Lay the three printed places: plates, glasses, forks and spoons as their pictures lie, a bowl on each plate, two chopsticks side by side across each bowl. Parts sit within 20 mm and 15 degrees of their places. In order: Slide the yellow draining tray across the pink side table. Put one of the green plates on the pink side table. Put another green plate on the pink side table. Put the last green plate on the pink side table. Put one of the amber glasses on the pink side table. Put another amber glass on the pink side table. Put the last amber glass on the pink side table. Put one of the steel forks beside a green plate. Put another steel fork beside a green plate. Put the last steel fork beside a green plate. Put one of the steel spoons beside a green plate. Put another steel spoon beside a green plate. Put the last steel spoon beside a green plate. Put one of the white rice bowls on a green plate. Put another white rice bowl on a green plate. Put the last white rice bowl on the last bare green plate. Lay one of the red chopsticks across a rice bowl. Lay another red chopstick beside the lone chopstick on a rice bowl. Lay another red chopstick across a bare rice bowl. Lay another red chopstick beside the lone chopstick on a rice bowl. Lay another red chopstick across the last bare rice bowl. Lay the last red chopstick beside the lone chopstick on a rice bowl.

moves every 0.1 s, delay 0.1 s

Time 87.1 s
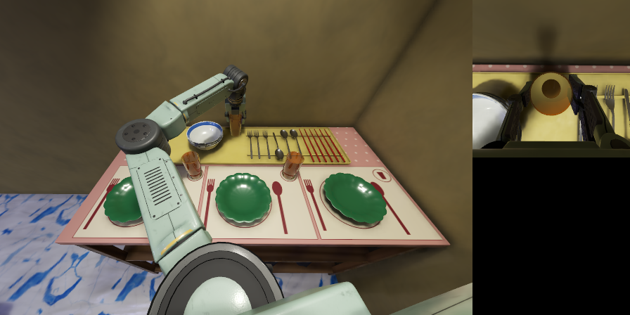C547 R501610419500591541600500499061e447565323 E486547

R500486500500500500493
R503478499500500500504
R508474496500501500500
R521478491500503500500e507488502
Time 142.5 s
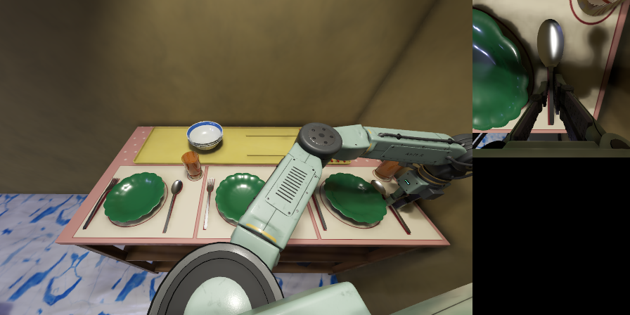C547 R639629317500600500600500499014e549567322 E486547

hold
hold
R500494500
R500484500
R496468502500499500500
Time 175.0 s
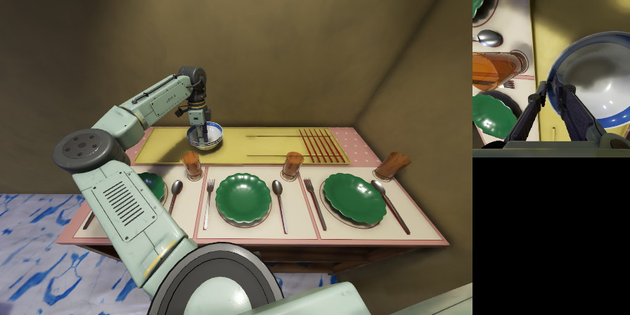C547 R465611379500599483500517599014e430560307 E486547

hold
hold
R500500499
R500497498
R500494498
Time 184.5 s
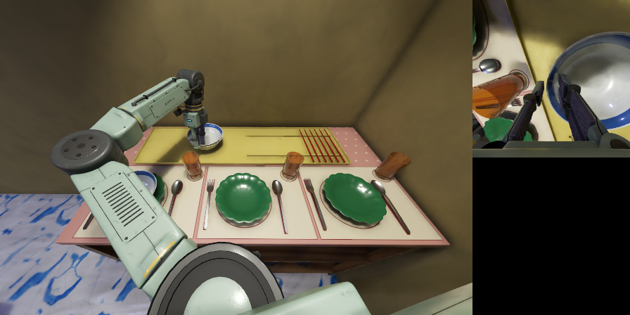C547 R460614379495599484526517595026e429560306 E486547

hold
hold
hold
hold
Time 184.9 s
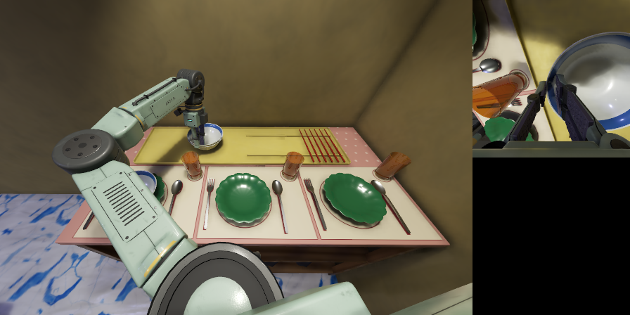C547 R460614379495598483526518595016e429560306 E486547

hold
hold
hold
hold
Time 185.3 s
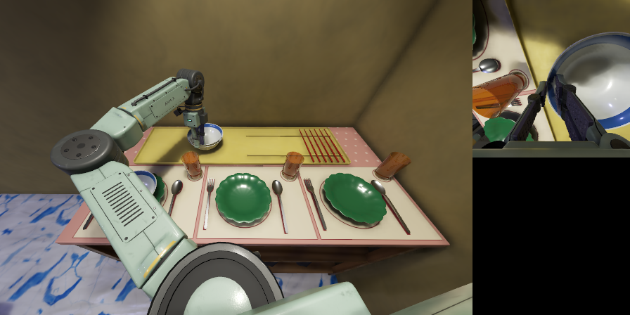C547 R460614379495599484526517595015e429560306 E486547

hold
R500499499500500500500
R499494498501500500500e498495496
R499491497503500499500e495493491
R499492497507500498500e490495485
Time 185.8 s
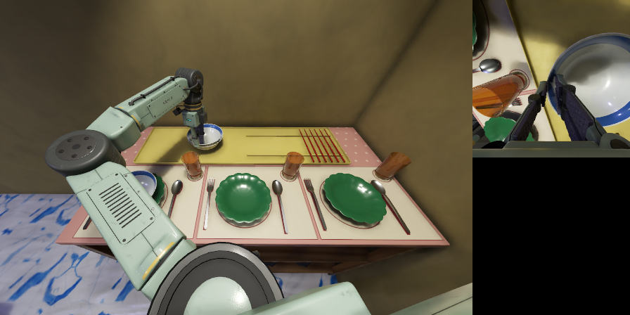C547 R460612379496599486527514595014e428559305 E486547

R499495497511500497500
R499496496515500495500
R499497497518500494500
R499497497519500495500
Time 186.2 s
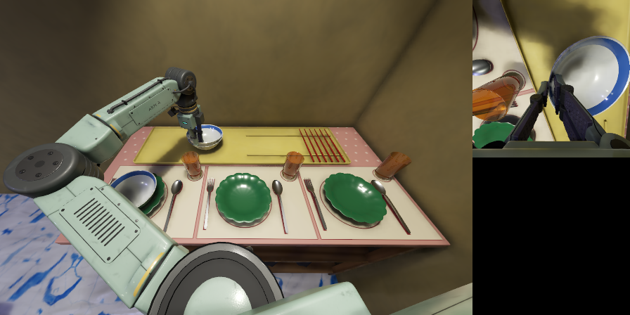C547 R460609378503599510527489596008e419560291 E486547

R499497498519500495500e480514463
R499498498519500494500
R499496498517500494500
R500492499516500495500
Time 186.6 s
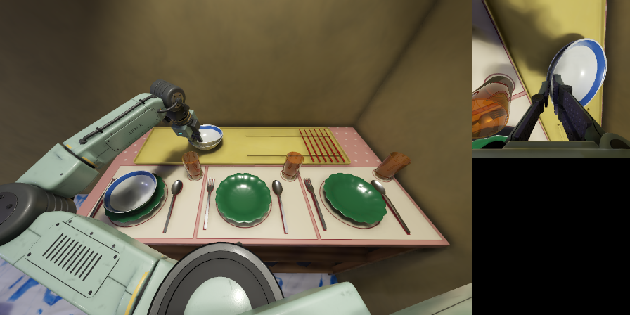C547 R459609377509593534525464590006e412566279 E486547

R500489500513500497500e493510478
R500488500510500497500e496505484
R500491500506500498500
R500496500
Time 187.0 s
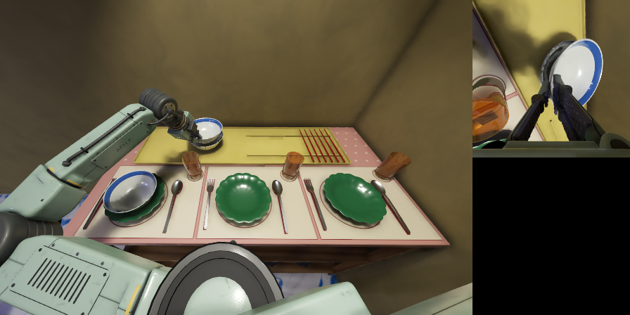C547 R459605377514586550523448583006e409571269 E486547

R501498500501500500500
hold
hold
R500490500501500499500
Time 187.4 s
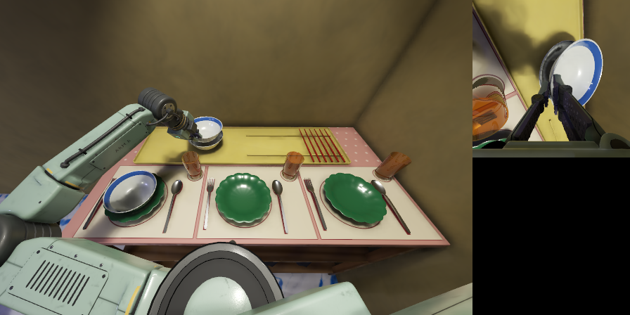C547 R459604376514585551523448582006e409571268 E486547

R500480499501501499500
R503470494501505500500
R508466488501511500500e500489495
R515473476501521500500
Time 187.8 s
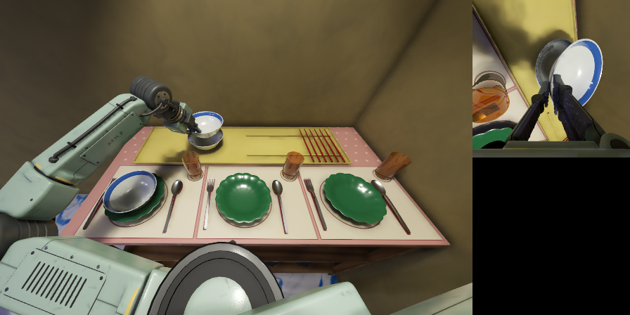C547 R461595375517585550527447581006e409569268 E486547

R521485466501529500500
R524494461501534500500
R524498460500534500500e498521495
R524500459500535499500e498517498
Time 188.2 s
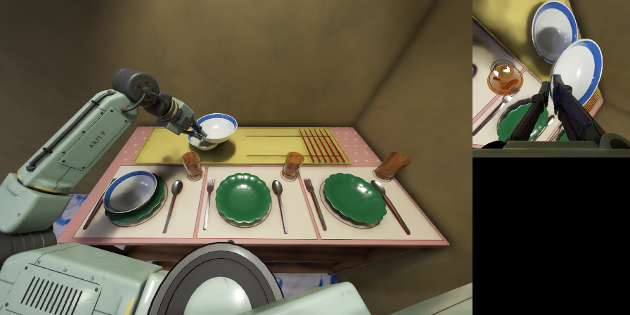C547 R469589360536585539559447561006e408573265 E486547

R524500458500535499500e500517501
R524501459500535500500e501516506
R524505459500535500500e502517509
R524515459500535499500e503521509
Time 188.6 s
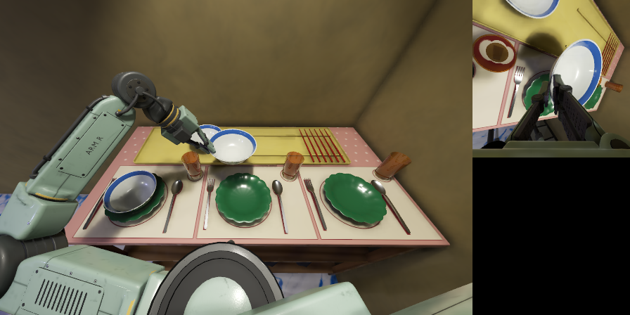C547 R480589342550585515582448524006e408580265 E486547

R522528461500533499500e504530508
R517544470499525499500e505536503
R511552481499516499500e505538495
R505543491500508499500e505530493
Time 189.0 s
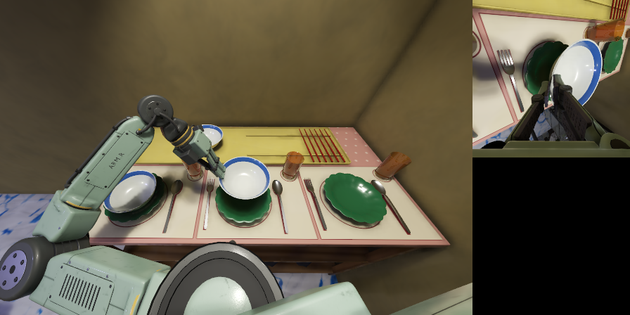C547 R488603328552585493584447488006e409591267 E486547

R502528497e504521494
R500517499500500500500e502511495
R500512499
R500506500
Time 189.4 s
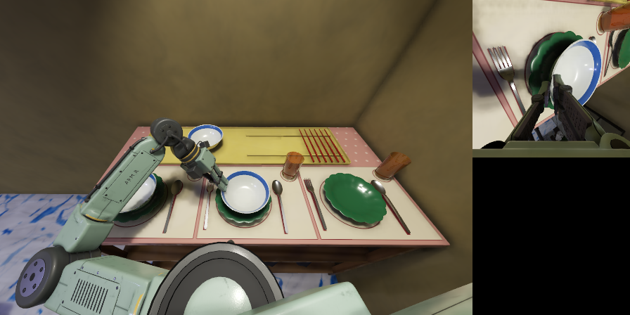C547 R488615326552585491584447484006e410601265 E486547

hold
R500500500
hold
R500500500499500500510
R500500500499500500508
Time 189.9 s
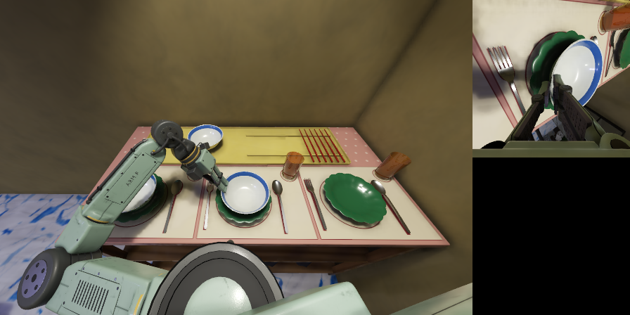C547 R488616327552585491583447484006e411602264 E486547

hold
hold
R500499500
R496492501
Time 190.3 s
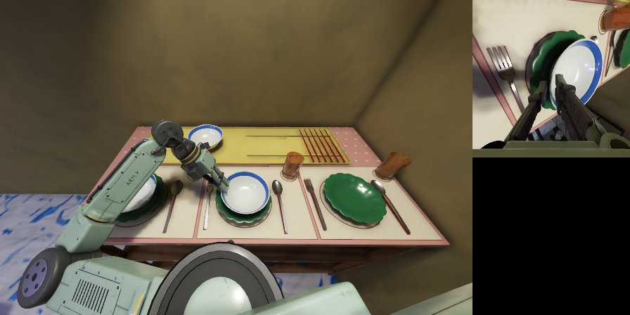C547 R488616327552585490583447485014e411602264 E486547

R492483502
R491469505500497500500e496479504
R489458511500493500500e495471506
R483460523500484500500e495470502
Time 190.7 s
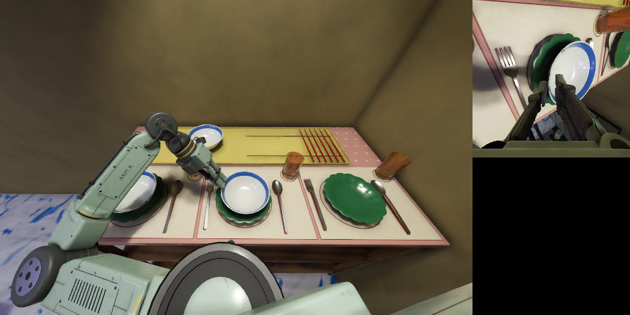C547 R486609328552585491584447487014e410597265 E486547

R475468536500474500500e496473498
R469479544500467500500e497480495
R467488548500464500500e498482495
R466496549500464500500e498486495
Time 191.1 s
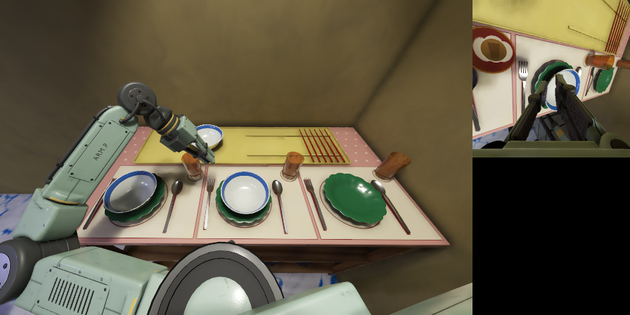C547 R476594342552585509584447516014e408585266 E486547

R465502550501464501500
R464507550501463501500e499487500
R466511548501464501500e500487504
R472521537501471501500e500496503
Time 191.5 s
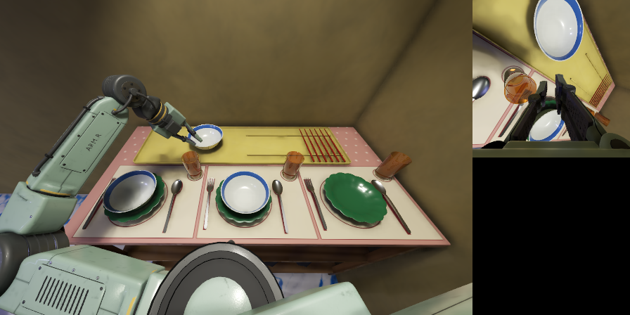C547 R461594363540585534564448557014e408579265 E486547

R481531526501480500500
R490531513500490500500
R497525504
R500515500
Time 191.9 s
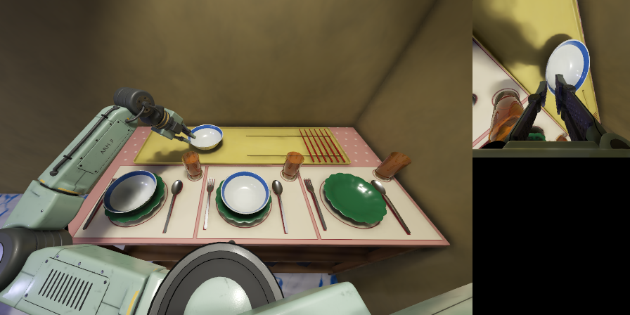C547 R452606375527585544543448574014e408582267 E486547

R500506499
hold
hold
R503507503
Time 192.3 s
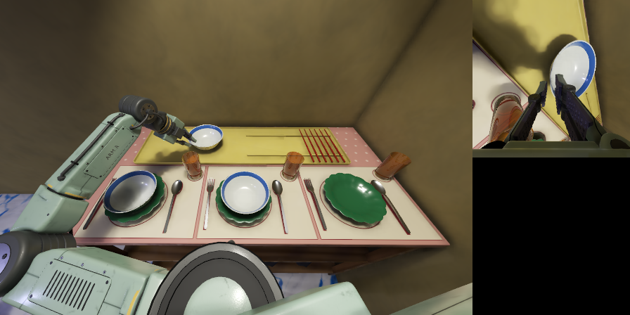C547 R452608375527585545543448574014e408583266 E486547

R505514507e501504504
R505516508e501505504
R504514507e501505504
R504511506
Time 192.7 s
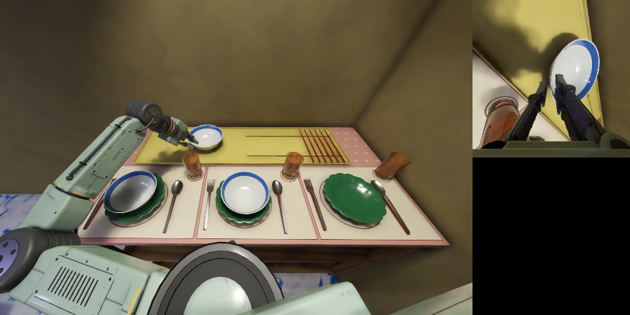C547 R454613377527585545543448574014e408585268 E486547

R503509505
R502506503
hold
hold
